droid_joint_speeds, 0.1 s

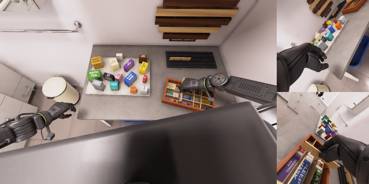R joints -13 74 -30 102 119 -27 -86, 343 -321 92, 12 9 -99, 46 88 13, 0, tips 12 34 103, 20 44 106, 5 45 105, -8 35 47, -18 35 43. L joints 4 88 -58 125 2 -12 57, 323 283 141, 8 -6 -99, -78 61 -10, 12, tips 13 -26 105, 20 -52 105, 6 -51 105, -9 -34 56, -18 -33 50. Torso joints 881. Base. Head -12 66. Camera 110 -12 728, 40 -8 -91, -20 -98 0

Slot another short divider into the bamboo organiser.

[0.08, -0.05, -0.09, -0.06, -0.08, 0.00, 0.17, 1.00, 0.000, 0.000, 0.000, 0.000, 0.000, 0.000, 0.000, 0.000, 0.000, 0.000, 0.000, 0.000, 0.000, 0.000, 0.000, 0.00, 0.00, 0.00, 0.00, 0.00, 0.00, 0.00, 0.85, 0.000, 0.000, 0.000, 0.000, 0.000, 0.000, 0.000, 0.000, 0.000, 0.000, 0.000, 0.000, 0.000, 0.000, 0.000, 0.000, 0.000, 0.000, 0.00, 0.00, 0.00]
